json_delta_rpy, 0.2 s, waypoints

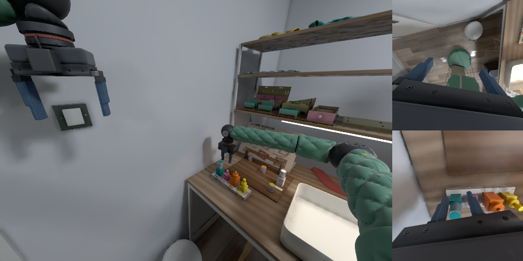R 824 -432 128, 2 -4 -100, -84 -54 1, 43. L 499 153 562, 0 0 -100, 0 -100 0, 110. Base. Camera 153 -27 627, 90 -26 -36, -27 -96 0

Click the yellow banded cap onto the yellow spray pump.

{"right": {"position": {"x": -22.0, "y": -53.1, "z": 1.1}, "rotation": {"roll": -4.0, "pitch": -2.7, "yaw": -9.4}, "grip": 0.42}, "left": {"position": {"x": -1.5, "y": -0.4, "z": 0.7}}, "base": {"forward": 0.0, "left": 0.1, "turn_left": 0.0}}
